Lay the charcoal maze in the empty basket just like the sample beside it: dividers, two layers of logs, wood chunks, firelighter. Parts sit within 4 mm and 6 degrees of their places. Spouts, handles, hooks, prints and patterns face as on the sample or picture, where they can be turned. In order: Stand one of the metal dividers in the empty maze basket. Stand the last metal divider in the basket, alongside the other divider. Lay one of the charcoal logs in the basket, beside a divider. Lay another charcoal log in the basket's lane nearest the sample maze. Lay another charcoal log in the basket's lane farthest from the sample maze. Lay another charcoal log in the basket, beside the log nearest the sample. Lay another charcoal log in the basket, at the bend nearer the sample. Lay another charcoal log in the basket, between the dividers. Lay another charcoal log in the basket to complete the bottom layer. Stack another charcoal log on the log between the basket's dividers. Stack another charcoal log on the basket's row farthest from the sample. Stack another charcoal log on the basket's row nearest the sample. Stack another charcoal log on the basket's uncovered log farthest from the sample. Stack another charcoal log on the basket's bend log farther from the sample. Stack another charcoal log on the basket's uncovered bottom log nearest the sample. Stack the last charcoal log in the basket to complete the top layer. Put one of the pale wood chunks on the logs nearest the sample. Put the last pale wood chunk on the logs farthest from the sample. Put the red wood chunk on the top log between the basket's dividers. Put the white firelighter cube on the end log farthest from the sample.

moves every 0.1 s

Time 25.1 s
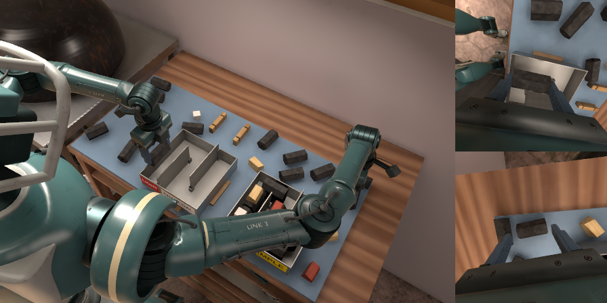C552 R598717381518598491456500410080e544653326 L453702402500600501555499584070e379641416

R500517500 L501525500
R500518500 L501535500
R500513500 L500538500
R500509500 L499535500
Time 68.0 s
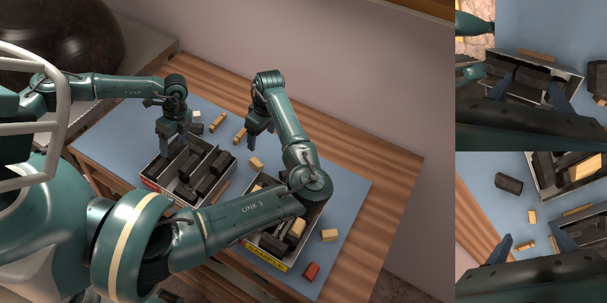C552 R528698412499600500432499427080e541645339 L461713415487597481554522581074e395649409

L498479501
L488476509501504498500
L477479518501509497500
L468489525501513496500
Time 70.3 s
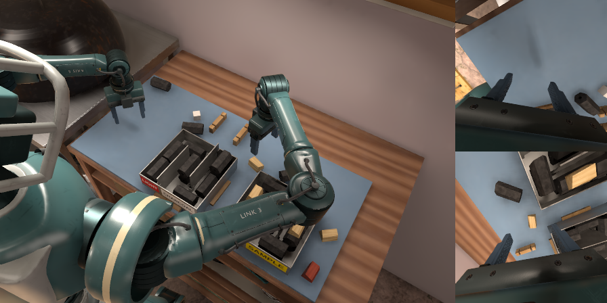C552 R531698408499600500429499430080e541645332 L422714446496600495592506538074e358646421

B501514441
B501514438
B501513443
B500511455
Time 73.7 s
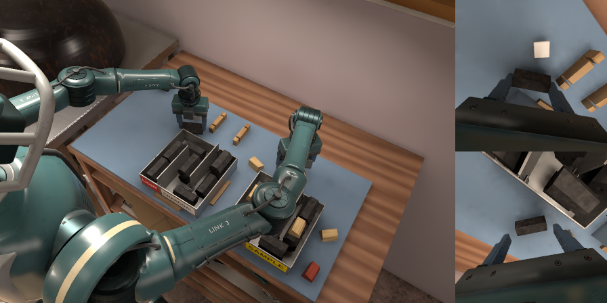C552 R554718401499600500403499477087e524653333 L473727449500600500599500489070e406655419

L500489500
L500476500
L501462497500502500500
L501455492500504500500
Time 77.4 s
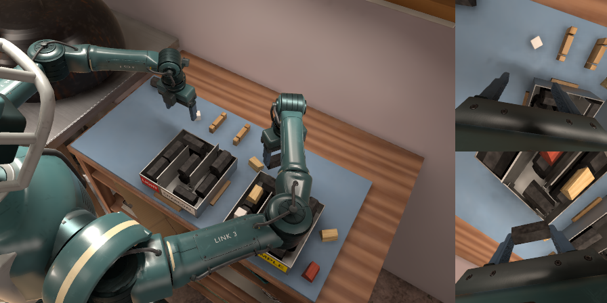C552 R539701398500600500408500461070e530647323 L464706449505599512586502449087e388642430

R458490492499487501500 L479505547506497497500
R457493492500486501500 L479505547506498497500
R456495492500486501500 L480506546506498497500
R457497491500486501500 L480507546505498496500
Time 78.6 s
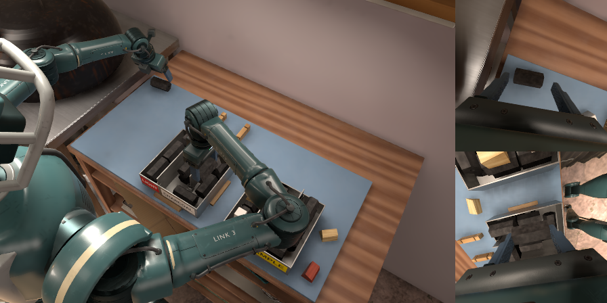C552 R488701387500600500443500418070e529650325 L439717503515593534590501457087e379651432

L499502503
R500500500
hold
R500502500 L501501499
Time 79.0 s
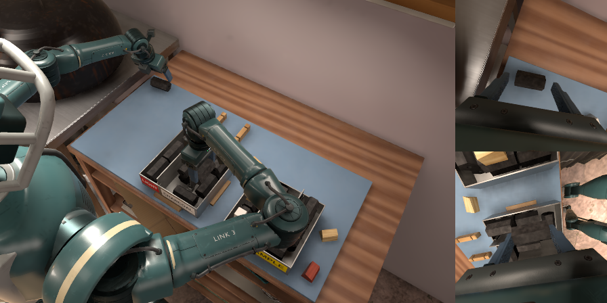C552 R487701387500600500444500417070e529650325 L438717504515593534590501457087e379651432

R501512500 L500508499
R501523500 L500516499
R501527500 L500518500
R500525500 L500514500
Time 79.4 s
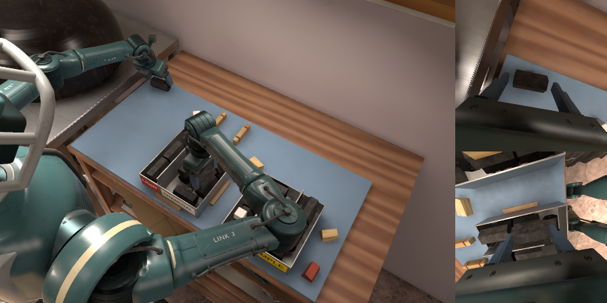C552 R488711387500600500444500417070e528654325 L439723504515593534590501457087e381654431

R500519500 L500509500
R500513500 L500506500500500500479
R500508500 L501503500
R500506499500500500510 L500501500
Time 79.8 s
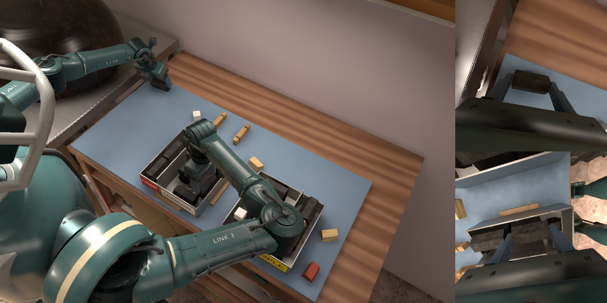C552 R488716387500600500444500417070e528657324 L439726504515593534590501457071e382656430

R500502500500500500504
R500500500
hold
R500499500501500500500 L500499500500500500495
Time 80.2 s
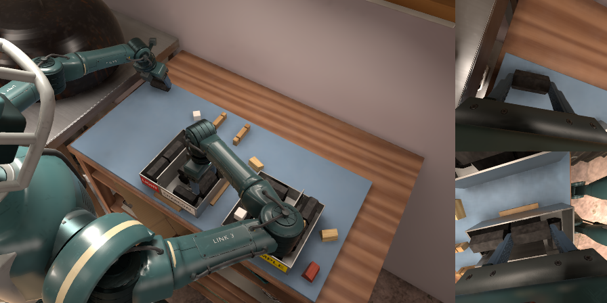C552 R488716387500600500444500417074e528657324 L439726504515593534590501457070e382656430

R500497500505500497500 L500490500
R500494500510500493500e504495493 L501480498
R500493500513500492500e505493491 L504476484
R501493501512500492500 L507480469500501500500
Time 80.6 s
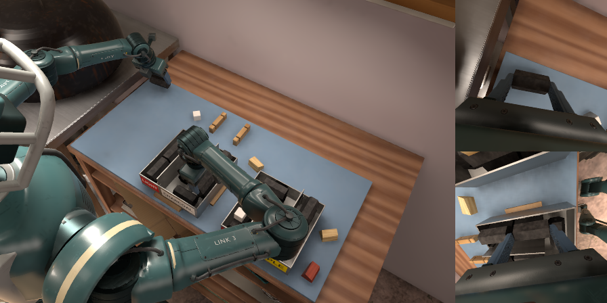C552 R488714387509598515445517418074e529655322 L440718499515593535590501457070e378651432

R502495503507500495500 L510483460
R503498505 L511486459500501500500
R503499505 L511489458499502500500
R502497503 L511490457499502500500
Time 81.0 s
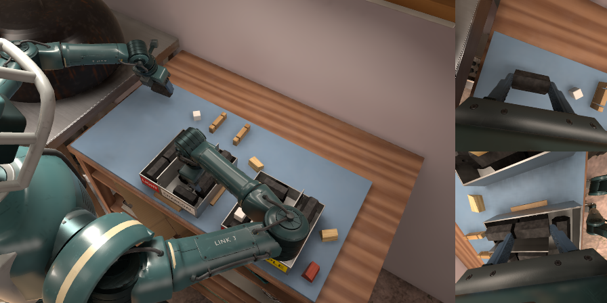C552 R489713389512597519445522419074e529655321 L445712481516593534589501455070e369646434

R501486501 L511489458
R503476499 L511490458500501500500
R516473493499497501500 L511491458500502500500
R531476486497493502471 L511491458
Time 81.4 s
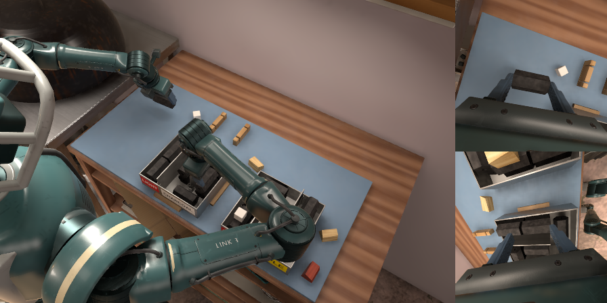C552 R493703387511598518448521417074e531651319 L450708463518592534588500453070e367643435

R542482481496491503500 L511491456499501500500e506491500
R545490480496490504500 L511492457499502500500
R547494480496489504500 L511492458
R548495480497489503500 L511492458500501500500
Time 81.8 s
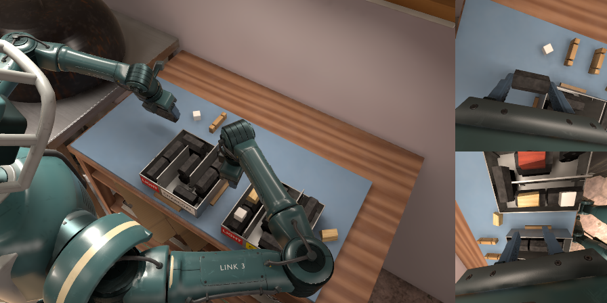C552 R513698379502599513461513409045e535647302 L455705445518593533588500452070e371640434

R547498479497489503500 L511492458500501500500
R548499478496489504500 L511493457500502500500
R548501478496489504500 L512494457
R548503479497489504500e499496485 L512494457500501500500
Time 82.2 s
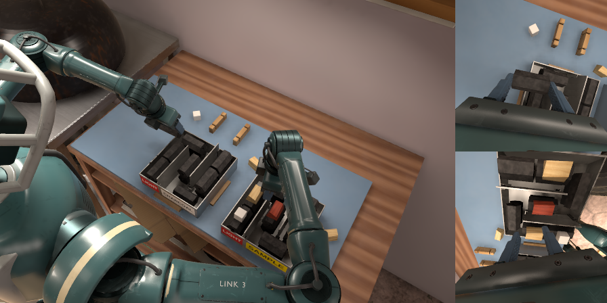C552 R534698370494599508475507403045e536645291 L460702426519592533587500450070e379639433

R548505479498489504500e499497488 L511494457500502500500
R548506479498489504500e500498496 L511494457
R547510479497489504500 L511495457499501500500
R546512480498489504500 L511495457499502500500
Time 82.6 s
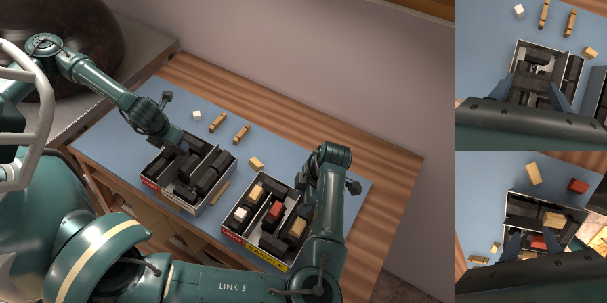C552 R555701361486599504491503400045e535645288 L465699407520593532586500448070e390638430

R544517480498490504500 L511497457
R543522481498490504500 L511497457500501500500
R538530483499491504500 L511499456500501500500
R531537486499493503500 L511502458500502500500
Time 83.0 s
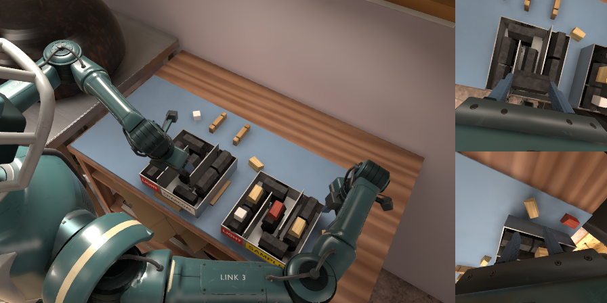C552 R572712353479598500504501400045e535648295 L471699389520593532584500446070e404638423

R519533492499496501500 L508506469
R508524497 L504507482
R502512500500499499500 L501505492
hold
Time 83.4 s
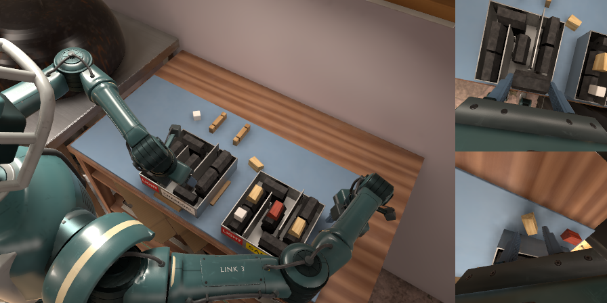C552 R575721352478598499507501400045e534653301 L472701382521593532584500446070e410640418

R500501501
hold
hold
hold
R500509500 L500512500
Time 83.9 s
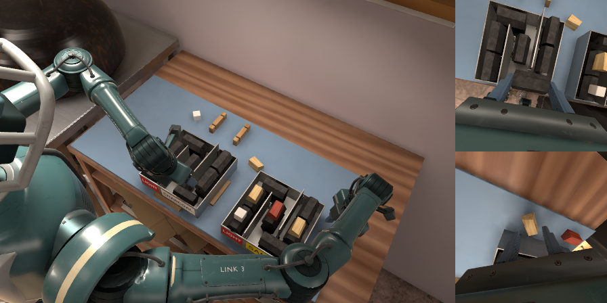C552 R575721352478598499507501400045e534653301 L472701382521593532584500446070e410640418

R500517500 L501524500
R500518500 L501528500
R500514500 L500525500
R500509500 L499519500
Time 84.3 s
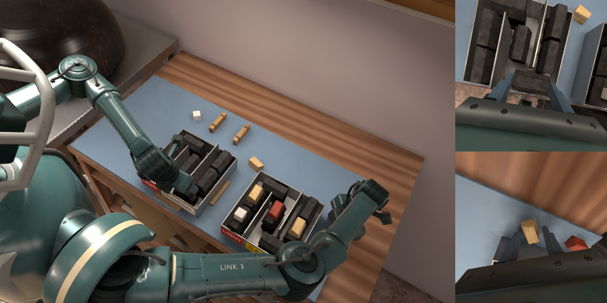C552 R575728352478598499507501400045e534656303 L473712382521593532584500446070e411645417

R499506500500500500480 L500514500
R500503500 L500509500
R500502500 L500505500500500501510
hold
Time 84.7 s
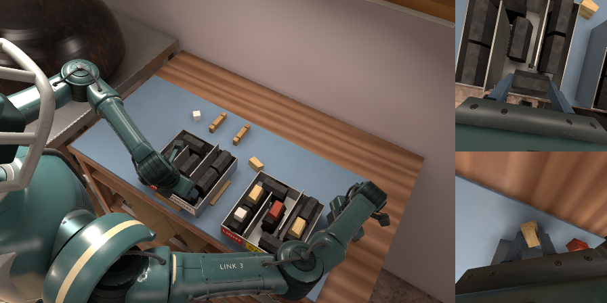C552 R575730352478598499507501400029e533656304 L473716382520593532584500446074e411647417

hold
hold
R500498500500500500495 L500498500
R500489500 L500492500
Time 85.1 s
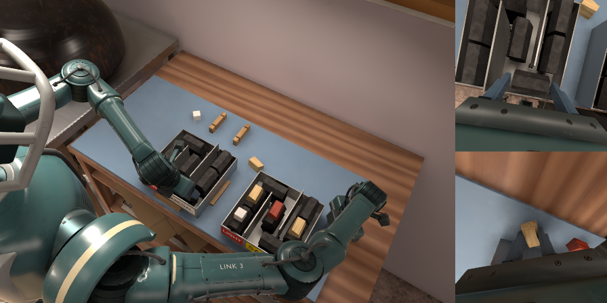C552 R575729352478598499507500400028e533656304 L473716382520593532584501446080e411647417

R500476500 L500485501e497496503
R497463501500499500500 L499477503
R493454503500498500500 L497474506
R486453506500496500500 L494479515
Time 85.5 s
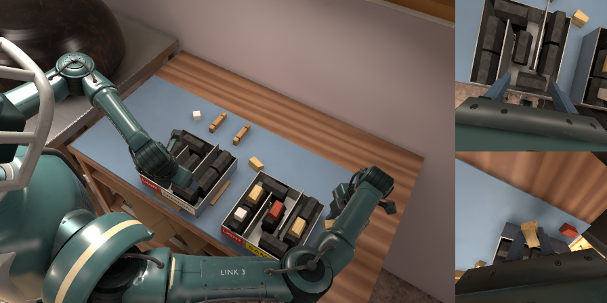C552 R573712353479598499509501400028e535650299 L472706384520593532584500445080e410643419

R479456509500493500500 L491486525
R471463513500491500500 L490491530
R465468516500490500500 L489493531
R460475518500488500500 L489495531
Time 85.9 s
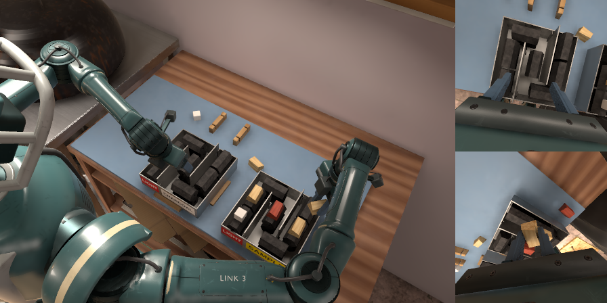C552 R560697358481598496523501403028e536644294 L467702396520593532584500446080e400640425

R458481519500487500500 L489495530
R456488519500487500500 L489496530
R455492519500487500500e500497508 L489497531
R454495520500486500500e500497514 L489498532500500500500
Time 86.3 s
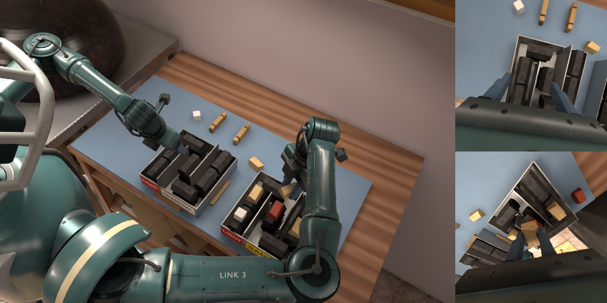C552 R540692366483598492542500409028e536643297 L462700410520593532584500445080e389638430

R454498521500486500500e499500517 L489498531
R454501521500486501500e498502522 L489497531
R454504520500486501500e498502524 L490498530
R454506520500486501500 L490499531
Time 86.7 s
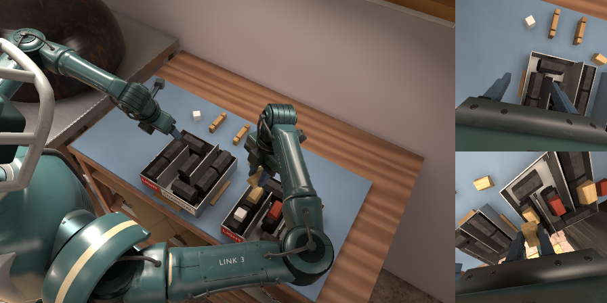C552 R520693375485598488560500420028e535643306 L457700423520593531584500445080e379637433

R455507520500486501500 L489499531
R455508520500487501500 L489498531
R455511519499487500500 L489500530
R456513520499486501500 L489501531
